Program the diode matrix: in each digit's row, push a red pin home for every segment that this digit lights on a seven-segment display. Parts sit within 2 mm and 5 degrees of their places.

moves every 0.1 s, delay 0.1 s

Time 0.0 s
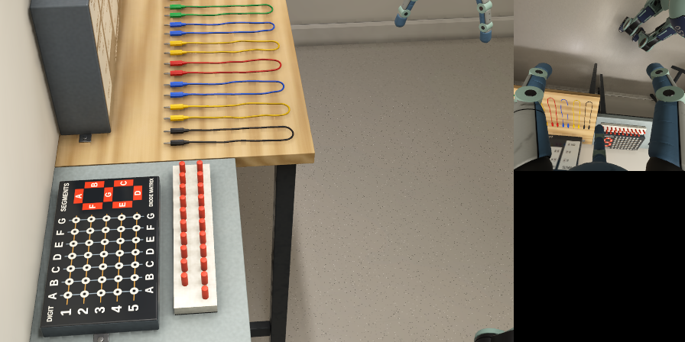C547 R587687524500600501470501405142t500418647i571541647m429541647e633597454

hold
B503501500
B512503500
B524506500
B537510501
B546513501
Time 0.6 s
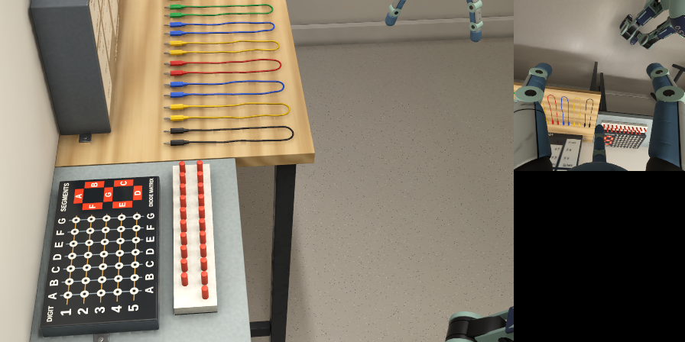C547 R581687524499600501470501405142t500418647i571541647m429541647e628597455

B554515501
B558515501
B561516501
B560516501
B558516501
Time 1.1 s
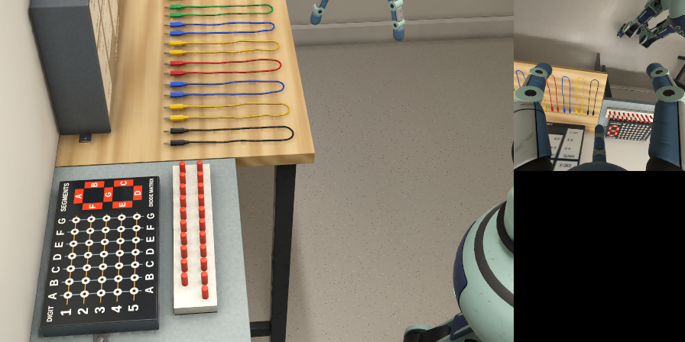C547 R548687525500600501470501404142t500418647i571541647m429541647e597597456

B553514501
B545512500
B536510500
B525507501
B513503501
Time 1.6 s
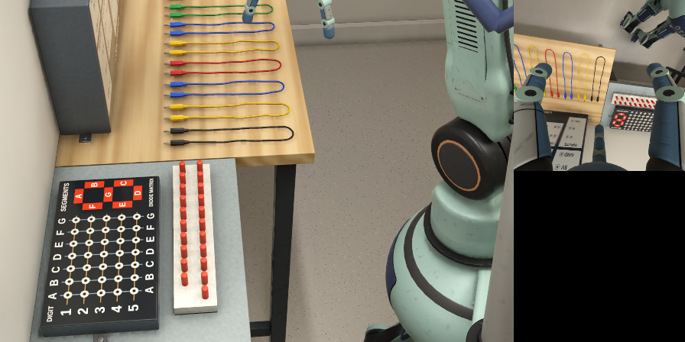C547 R521688526500600501471501404142t500418647i571541647m429541647e569597457

hold
hold
hold
hold
hold
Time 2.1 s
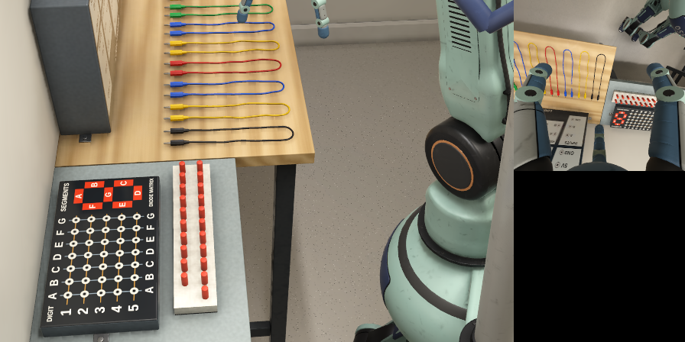C547 R520687526500600501471501404142t500418647i571541647m429541647e566597457

hold
hold
R499501495500501500500t500505500i495497500m505497500
R496502489500502500500t500512500i490494500m510494500
R494505480500502500500i490494500m510494500
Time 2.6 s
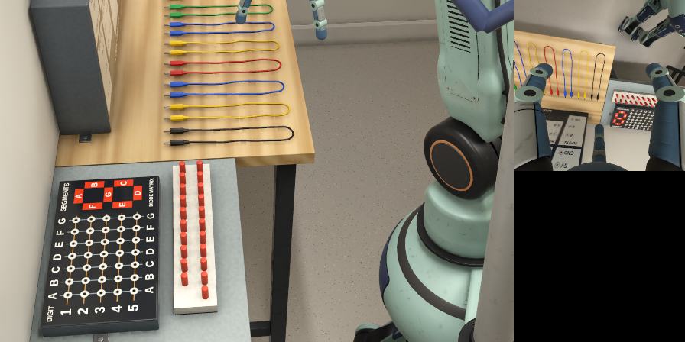C547 R519688525500600501470501405141t500421647i568539647m432539647e566597457

R491508471500503500500t500510499i491495499m509495499
R488510462500503500500t500507500i491495500m509495500
R486511456500503500500t500506500i490495500m510495500
R486512454499504500500t500505500i490494500m510494500
R486513454499504500500t500506500i490494500m510494500
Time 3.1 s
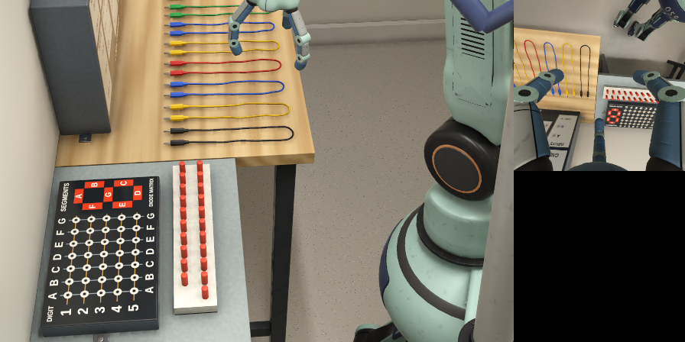C547 R513693505500600502464501407108t500435647i553531647m447531647e569595450

R485514455499504500500t500507500i490494500m510494500
R485515455499504500500t500508500i490494500m510494500
R486515454499505500500t500509500i490494500m510494500
R486516455499505501500t500509500i490494500m510494500
R486517456500505501500t500509500i489494500m511494500
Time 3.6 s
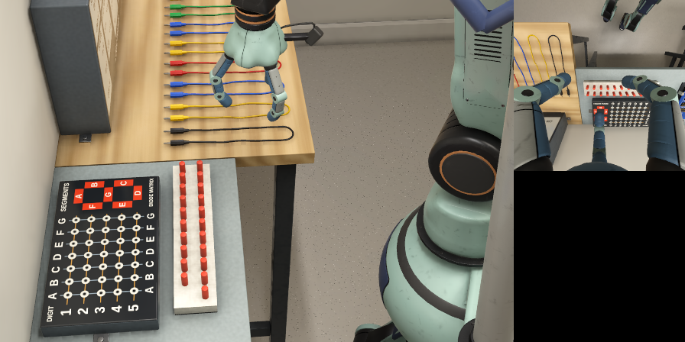C547 R505701480500600501457501410078t500447647i538522647m462522647e572595446

R486518456499505500500t500510500i489494500m511494500
R486519456499504500500t500512500i489494500m511494500
R485521456499504500500t500512500i489494500m511494500
R486523457499505500500t500512500i489494500m511494500
R486524458499505500500t500512500i490494500m510494500
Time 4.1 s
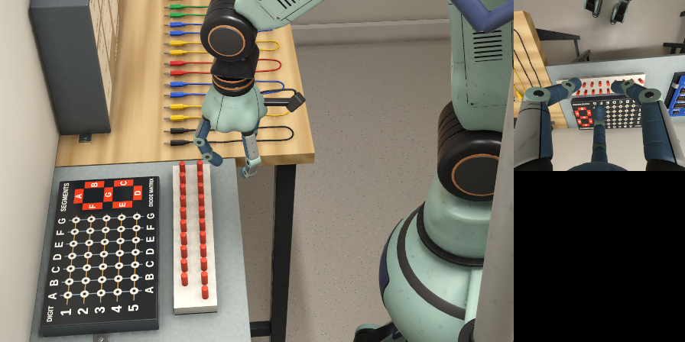C547 R497711456500600501449501414044t500463647i523514647m477514647e566596446

R486526460499505501500t500512500i495497500m505497500
R487528461499505501500t500512500i497498500m504498500
R488531463499504500500t500503499i495497498m505497498
R488533466499504500500t500510495i485491492m515491492
R490533472499504500500t500503499i496498498m503498498
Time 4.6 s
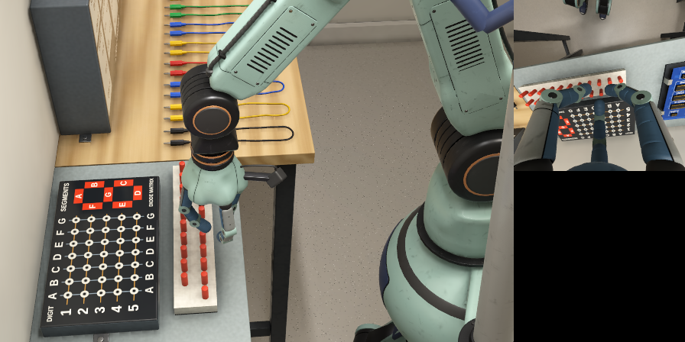C547 R490727434501600501442501419020t500478646i514508646m486508646e551600443

R493530478500503501500t500510497i491495495m509495495
R495525484500503501500t500512495i488493492m512493492
R496519490499503500500t500497501i505503502m496503502
R498514494499503500500t500495504i509506505m491506505
R499509497
